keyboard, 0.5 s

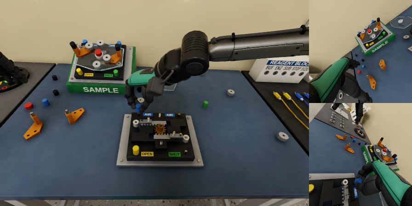R -28 308 314, -6 100 3, -84 -7 53, 8, tips 16 35 124, 23 59 125, 6 57 125, -10 43 56, -22 42 51. L -306 227 249, 0 100 0, 10 0 -100, 96, tips 15 12 123, 21 -106 124, 4 -106 125, -13 -107 122, -28 -104 102. Base. Head -16 32. Camera 380, 4 68 73, 100 -6 0

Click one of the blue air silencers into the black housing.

R> f13 w1 j1 x8
